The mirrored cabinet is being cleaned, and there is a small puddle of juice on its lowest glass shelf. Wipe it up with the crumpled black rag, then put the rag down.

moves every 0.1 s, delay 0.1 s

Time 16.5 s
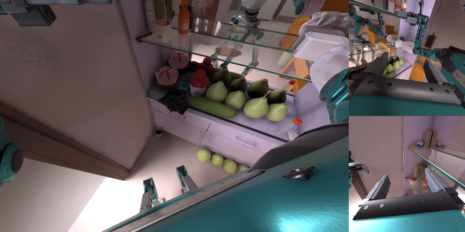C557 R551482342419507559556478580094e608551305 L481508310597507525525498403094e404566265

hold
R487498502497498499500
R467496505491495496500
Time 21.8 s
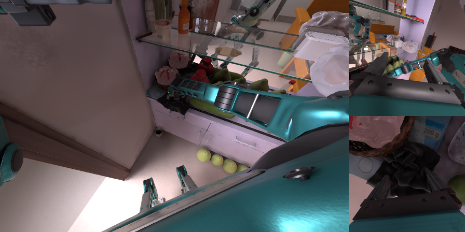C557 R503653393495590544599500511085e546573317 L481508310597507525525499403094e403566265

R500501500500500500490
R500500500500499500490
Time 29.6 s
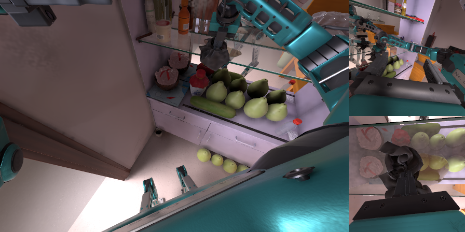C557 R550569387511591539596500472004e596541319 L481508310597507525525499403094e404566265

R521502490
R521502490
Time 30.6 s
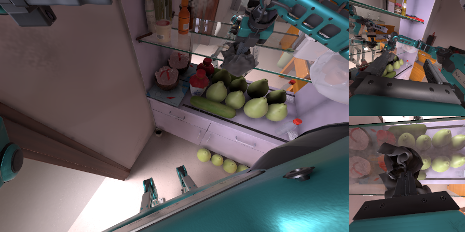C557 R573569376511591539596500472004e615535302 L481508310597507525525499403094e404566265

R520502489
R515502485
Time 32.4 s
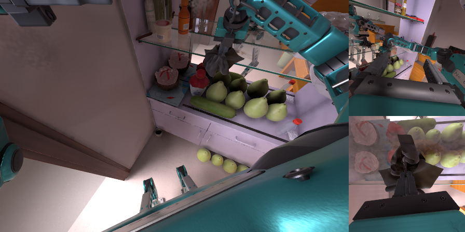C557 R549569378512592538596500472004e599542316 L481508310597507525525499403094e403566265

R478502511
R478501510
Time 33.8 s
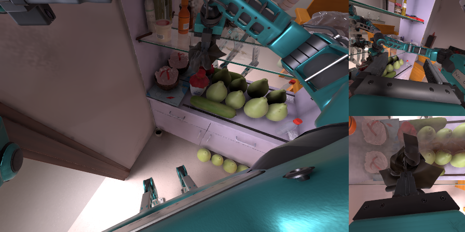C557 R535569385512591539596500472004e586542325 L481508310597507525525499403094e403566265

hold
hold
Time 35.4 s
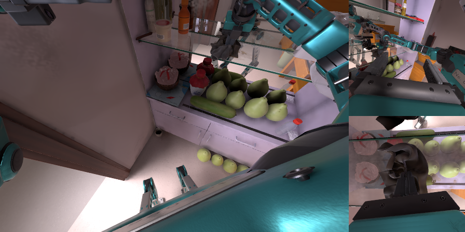C557 R563569391511591540596501473004e601539316 L481508310597507525525499403094e404566265

R528502486
R529503486
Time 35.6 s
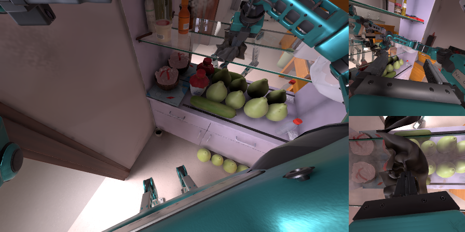C557 R569569388511591540596501473004e606538312 L481508310597507525525499403094e404566265

R529503486
R529502487
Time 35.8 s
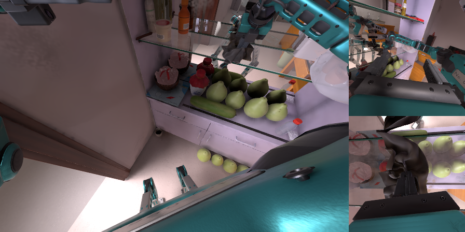C557 R575569385511591540596501473004e611537307 L481508310597507525525499403094e404566265

R529503487
R528503486
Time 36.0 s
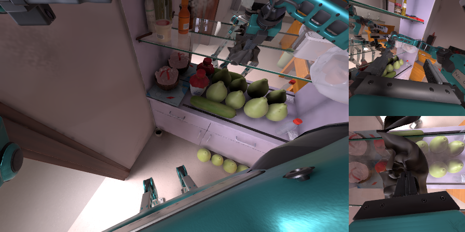C557 R581569383511591540596500473004e615534302 L481508310597507525525499403094e404566265

R528502484
R525503483
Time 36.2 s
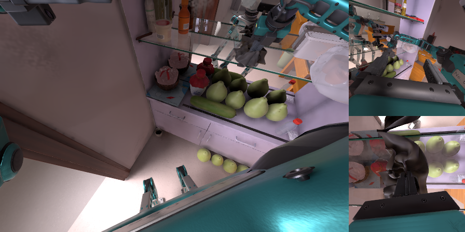C557 R587569380511591540596500473004e619531297 L481508310597507525525499403094e404566265

R514503479
R500503476
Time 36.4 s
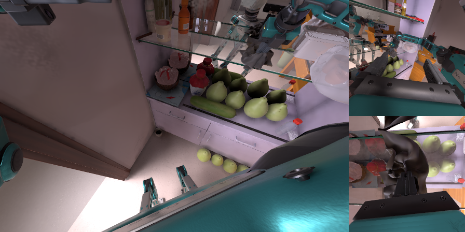C557 R592569374511591540596500473004e623525289 L481508310597507525525499403094e404566265

R486503484
R477502496
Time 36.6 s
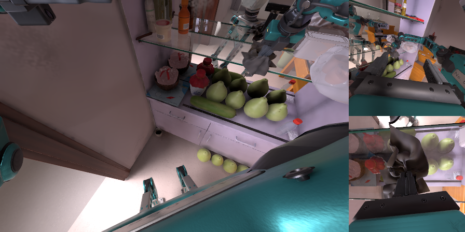C557 R589569370512591540596500472004e624524287 L481508310597507525525499403094e404566265

R472503506
R471503512
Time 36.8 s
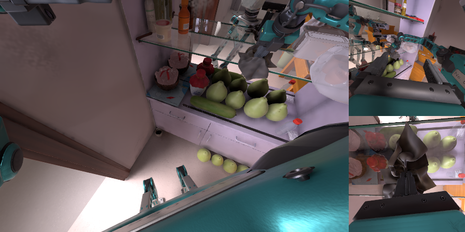C557 R585569371511591540596500473004e623525289 L481508310597507525525499403094e404566265

R471502514
R471502515
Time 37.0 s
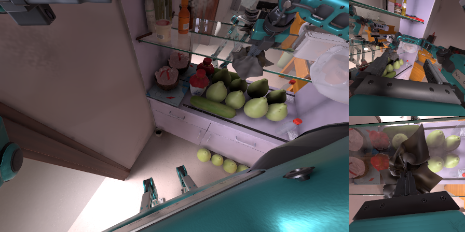C557 R577569374511591540596500473004e618532297 L481508310597507525525499403094e403566265

R472502515
R472502514
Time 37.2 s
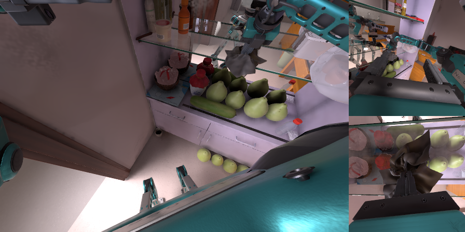C557 R573569376511591539596500472004e616534300 L481508310597507525525499403094e403566265

R471502514
R471502515
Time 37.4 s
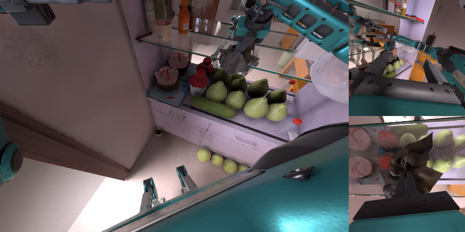C557 R565569380511591539596500472004e609538308 L481508310597507525525499403094e403566265

R472502515
R472502514
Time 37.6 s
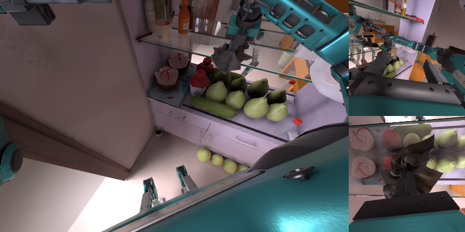C557 R559569383511591540596500472004e604540313 L481508310597507525525499403094e403566265

R471502514
R471502515
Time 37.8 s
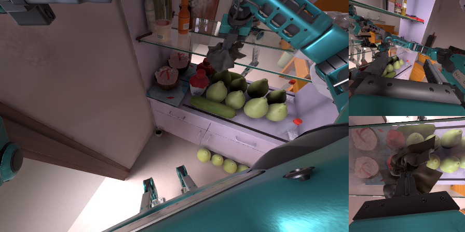C557 R553569386511591540596500472004e599542317 L481508310597507525525499403094e403566265

R472502514
R474502513
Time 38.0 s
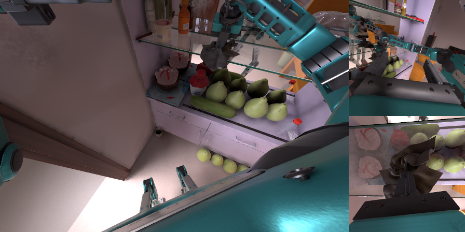C557 R547569389511591539596500472004e593542321 L481508310597507525525499403094e403566265

R483502509
hold
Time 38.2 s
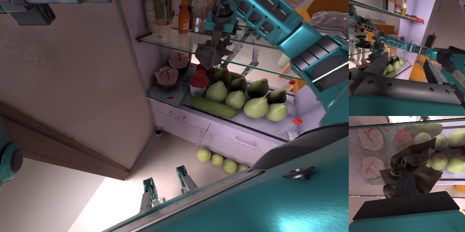C557 R543569391512591539596500472004e589542323 L481508310597507525525499403094e404566265

hold
hold
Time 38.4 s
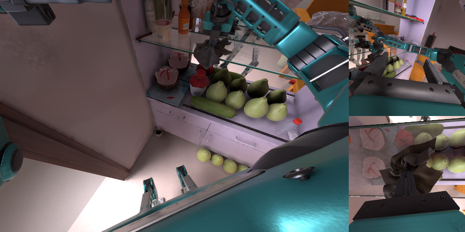C557 R543569391511591540596500473004e589542323 L481508310597507525525499403094e403566265

hold
R492491495501496507500
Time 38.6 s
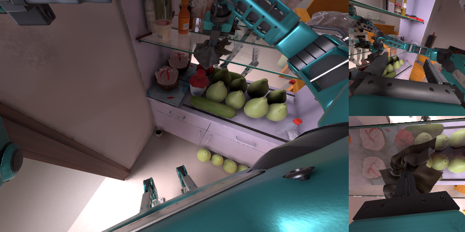C557 R543569391511591540596500473004e589543323 L481508310597507525525499403094e403566265

R484480488502492513500
R478472480504491514500
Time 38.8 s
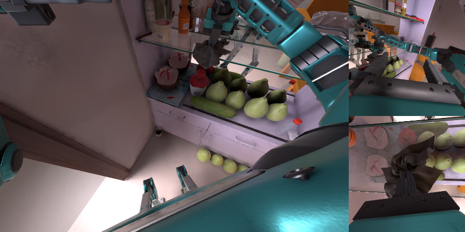C557 R540565388500591541597510478004e592542321 L481508310597507525525498403094e403566265

R473470475505491513500e513494493
R469476471505492510500
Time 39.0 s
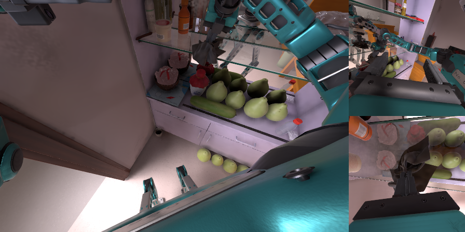C557 R535560384491589544597518484004e593542320 L481508310597507525525499403094e403566265

R466484468504493506500
R464497467504495501500
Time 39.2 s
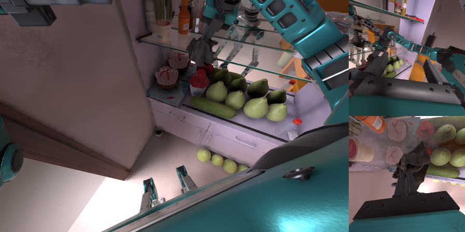C557 R528555377483587547597524490004e595541320 L481508310597507525525499403094e403566265

R465509469504497498500
R467521473504498495500
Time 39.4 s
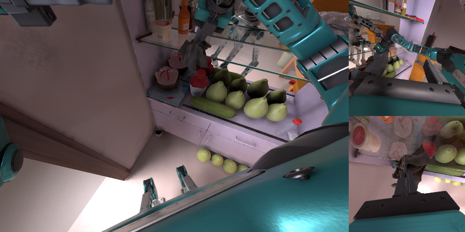C557 R519556368482585549597524495004e591543321 L481508310597507525525499403094e404566265

R470530478504499492500
R474538485504501489500
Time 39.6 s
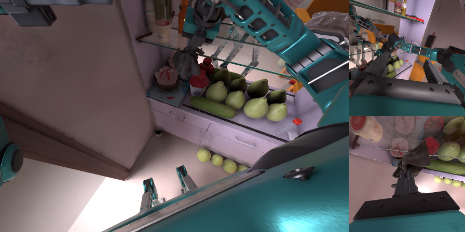C557 R514561365485584551598520496004e589544322 L481508310597507525525499403094e403566265

R478543490503502488500e473512508
R483546496503502487500e476500509
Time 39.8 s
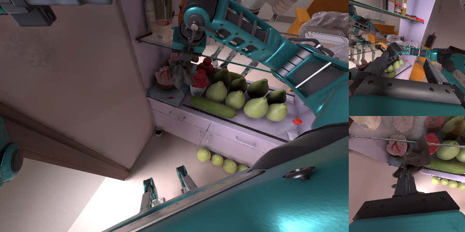C557 R507572361496584554599509495004e579549325 L481508310597507525525499403094e404566265

R487547502502502487500e476493510
R491547508502503487500e474496509
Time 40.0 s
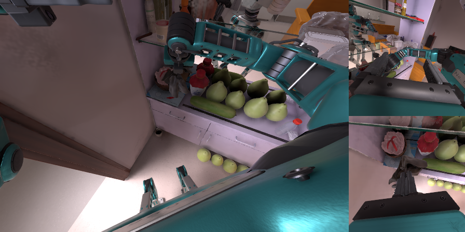C557 R505580361503583556600501494004e577548326 L481508310597507525525499403094e403566265

R494547512501503487500e472500507
R497546517500503488500e473504504
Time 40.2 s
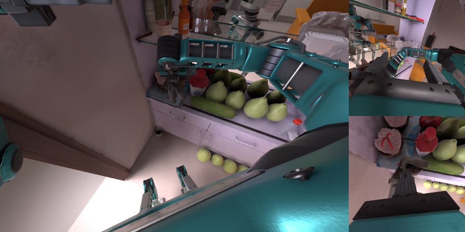C557 R503593364515581557599488490004e568547329 L481508310597507525525498403094e403566265

R499545520500503490500e475508501
R501545523499502493500
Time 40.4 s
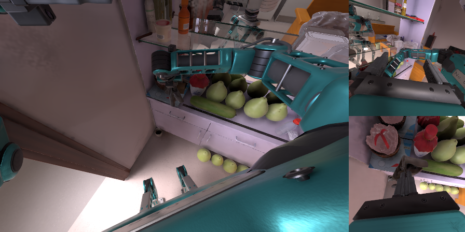C557 R502601367522580556598482488004e565548329 L481508310597507525525499403094e403566265

R502543526498502496500
R504542528497502500500
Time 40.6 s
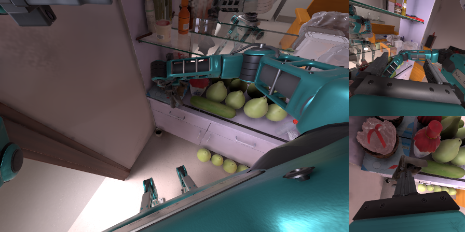C557 R503611373527579555596477487004e560551329 L481508310597507525525499403094e404566265

R505540530497500503500
R505539532496499508500
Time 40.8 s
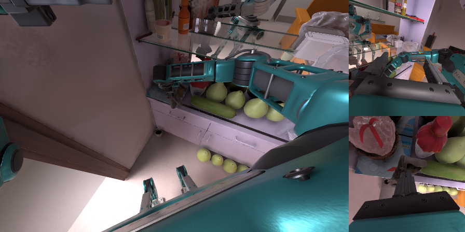C557 R504622381526581552596477486004e555555327 L481508310597507525525499403094e403566265

R504536532495498513500
R504532527495498515500
